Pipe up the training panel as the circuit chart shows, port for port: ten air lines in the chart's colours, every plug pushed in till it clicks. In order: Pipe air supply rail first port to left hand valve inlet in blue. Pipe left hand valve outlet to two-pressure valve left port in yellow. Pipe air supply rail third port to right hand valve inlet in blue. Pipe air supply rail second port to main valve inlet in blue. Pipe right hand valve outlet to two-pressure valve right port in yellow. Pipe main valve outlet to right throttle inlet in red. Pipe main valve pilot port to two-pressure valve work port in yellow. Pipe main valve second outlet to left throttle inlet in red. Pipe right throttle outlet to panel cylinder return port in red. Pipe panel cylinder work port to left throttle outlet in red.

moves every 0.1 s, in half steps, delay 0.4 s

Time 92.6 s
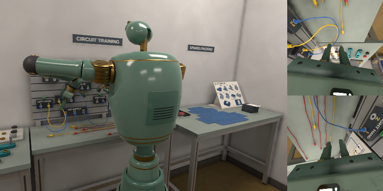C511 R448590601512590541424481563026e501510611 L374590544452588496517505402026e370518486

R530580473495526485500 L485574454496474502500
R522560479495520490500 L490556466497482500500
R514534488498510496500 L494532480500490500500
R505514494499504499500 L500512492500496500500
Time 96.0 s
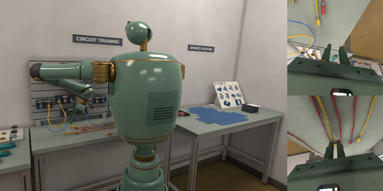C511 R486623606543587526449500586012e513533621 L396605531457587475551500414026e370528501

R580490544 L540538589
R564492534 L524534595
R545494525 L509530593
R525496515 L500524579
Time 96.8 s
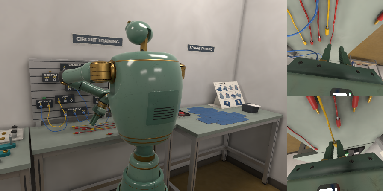C511 R516619624543587526449500586012e544524631 L419619561457586473551499414026e388539541

hold
hold
hold
L500510500500500500496
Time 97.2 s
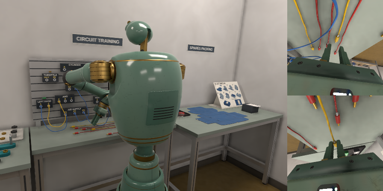C511 R518619625543587526449500586012e545524632 L419621569457587474552500414026e392540545

L500524500
L500536503
L500538503
L498528509
L499514513
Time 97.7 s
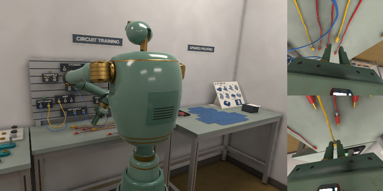C511 R518619625543587526449500586012e545524632 L419623569457587474551500414022e392541545

L508506512
L513506507
L511506502
L506506500500502497478
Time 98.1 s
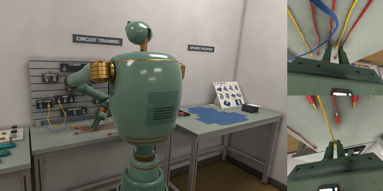C511 R517619625543587526449500586012e545524632 L418629570457586474551500414022e394545545

hold
L501504499499500499500
L501504499500500500500
hold
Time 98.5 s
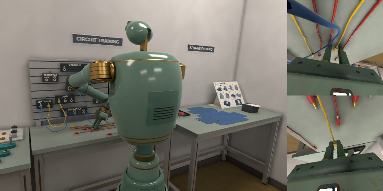C511 R517619625543587526449500586012e545524632 L420630572457586474552501414022e396546547

hold
hold
hold
R499492499 L501490499
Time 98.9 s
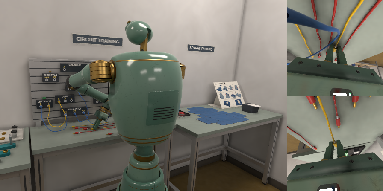C511 R518619625543587526449500586012e545524632 L420630572457586474551500414012e396546547

R497484497 L501470499
R493472496500496500500 L500438503501504499500
R487462493500490500500 L499412504504510498500
R477456490500484500500 L495394506507516498500e473428488
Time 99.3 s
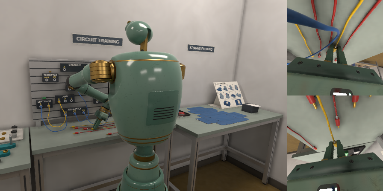C511 R518619625543587526449500586012e545524632 L420630572457586474551500414012e396546547

R468456487500478497500 L490388507508522500500e471422481
R461458486500472497500 L485386510510526498500
R456458486500468500500 L483388512513532498500
R454462485500466500500 L483392512514534497500
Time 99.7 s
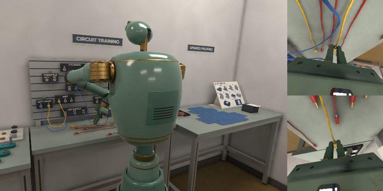C511 R515613624541587528445500583012e544518631 L420616573457588479547502412012e391534545

R455464483500464500500 L482398511514536497500
R453468483500462500500 L482406511515536495500
R450470484500462500500 L482414511517536497500
R448474482501464499500 L479422508515536498500
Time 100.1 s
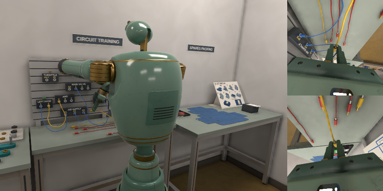C511 R508605622536586535431500572012e539512630 L418595575456589494531508405012e386520541

R446474482501464499500 L475430504514536497500
R441476481500464500500 L470438503515536495500
R437476480500462500500 L466446498515536495500
R433476479500462500500 L462456494517536497500
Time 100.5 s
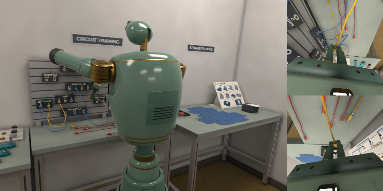C511 R498598619525586543414500551012e532506627 L414575577460590516505519402012e380507527

R428478477500464500500 L457466490517534497500
R423480475500464500500 L453478486517534497500
R417482472500462500500e462498479 L447488484515536495500
R411482472500462500500 L440502477515536495500
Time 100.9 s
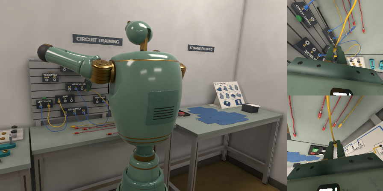C511 R486593615513586549403500526012e524501623 L408562578469588535480530407012e374504508

R407484471500462500500 L435512473515536495500
R403486470500462500500 L432524470517536497500
R397488470500460500500 L431532469517536497500
R394494470500460500500 L434544474517538497500
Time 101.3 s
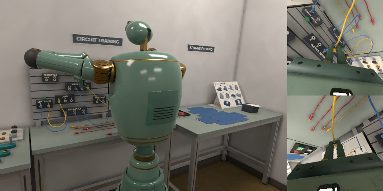C511 R470589610500586551400501499012e516499618 L398557575483584552458541419012e371512484

R394500473500462500500 L446552485515536495500
R406512481500468500500 L473566508513528498500
R420524492500476503500 L504578534510520498500
R444534508 L529578557506512500500
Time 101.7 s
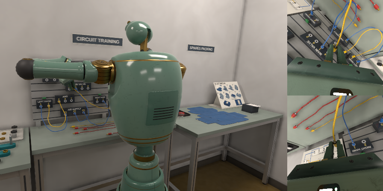C511 R449586604487586549404501471012e506499612 L384561569501577564440551438012e376522463

R461536524 L537568569
R469528537500500500500 L525548570
R472520542 L508532562
R483510530 L499516540e490494546
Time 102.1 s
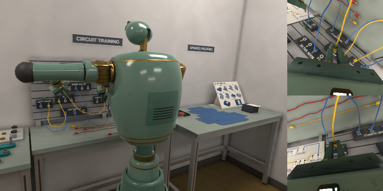C511 R429589599476586545413502450012e497505606 L377575571516570569431558457012e376525462

R494504516 L499504518
L503496506
R501500501
hold
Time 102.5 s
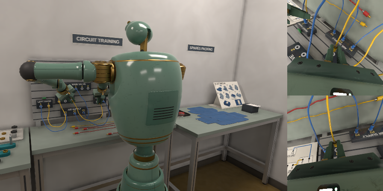C511 R421595606475586544414501449012e494512604 L381586585518570569430558459012e371525478

hold
hold
hold
hold
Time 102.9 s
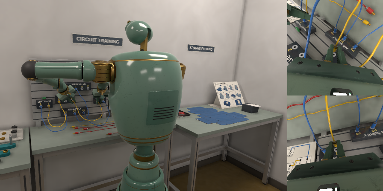C511 R420596608475586544414501449012e494513604 L380587587518570569430558459012e371524481

hold
hold
R500496508 L492502506
R498496517 L484502515
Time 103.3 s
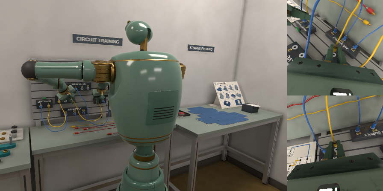C511 R420596608475586544414501449012e494513604 L381587587518570569430558459012e371524481

R494496524 L481502521
R492498523 L484502520
R492498520 L488500519
R492498514 L492498514
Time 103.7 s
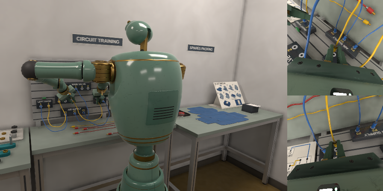C511 R420596608475586544414501449012e494513605 L380587588518570569430558459012e371524481

R495498509 L492498512
hold
R497500506501498501500
hold
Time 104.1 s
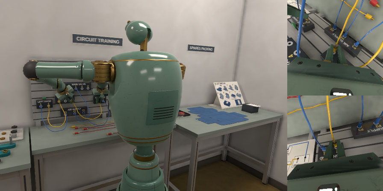C511 R419595613475586544414501449012e495514605 L377587592518570569430558459012e370525486

hold
hold
R493498510 L493500513
R489498520501500501500 L489500520503498503500
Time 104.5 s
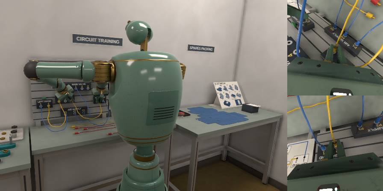C511 R418595614475586544414501449012e494515605 L376587592518570569430558459012e370525487

R485500525503500503500 L484500526
R484500529 L480500531
R486500527 L481500529
hold
hold
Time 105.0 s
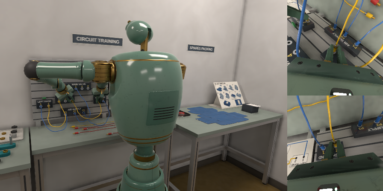C511 R418595614475586544414501449012e494515605 L376587592519570568430558459012e370525487

hold
hold
R495502509 L492500512
R500502503 L496500502
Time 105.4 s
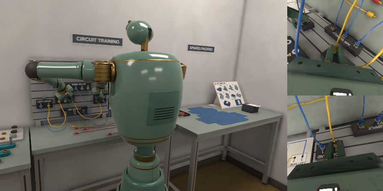C511 R417595616475586544414501448012e494516605 L376587593519571568430558459012e370525489

R501502501 L499500499506496503500
L499500501504498501510
L499500501501498501507
hold
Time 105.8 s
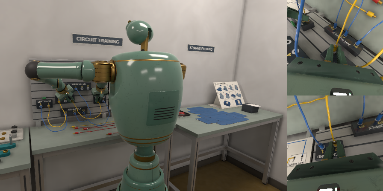C511 R417595616474586544414501449012e494516605 L376587593519571568429558459012e370525489

R501500501
hold
L506500497
L508502494
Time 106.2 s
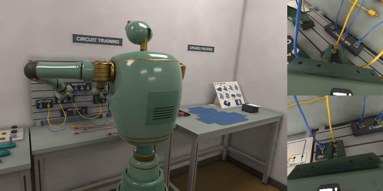C511 R417595616474586545414501448012e494515605 L375588594517569570430558460019e370525487

hold
hold
L501500499
L501500499500500500481
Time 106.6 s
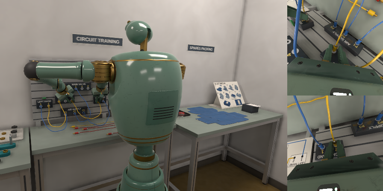C511 R417595616474585545414501449012e494515605 L376588593517569570430558459019e370525487

hold
hold
hold
hold
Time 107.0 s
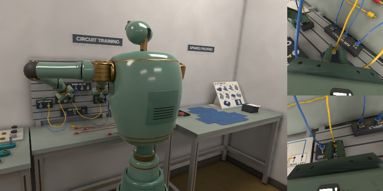C511 R417595616474585545414501449012e494515605 L376588593517569570430558459019e370525486

hold
L500500500
L497500506
L492500514
L487500523504500504500
L483502528507498504500
L483500528501498501500
